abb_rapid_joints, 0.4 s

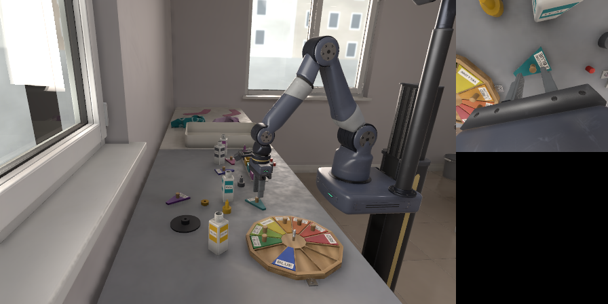R joints -9 39 102 0 39 0, 451 65 53, 0 0 -100, 16 -99 0, 37. Torso joints 501. Base. Camera 678 1009 531, -11 -94 -32, -99 10 3
MoveAbsJ [-9.2,39.3,101.8,0.4,38.6,-0.3], vmax, fine, tool0;
g_MoveTo 37.4;
Set_torso [501.3];
Set_base [0.0,0.0,0.0];

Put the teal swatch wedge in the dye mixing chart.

MoveAbsJ [-8.9,43.5,102.6,0.2,33.3,-0.4], vmax, fine, tool0;
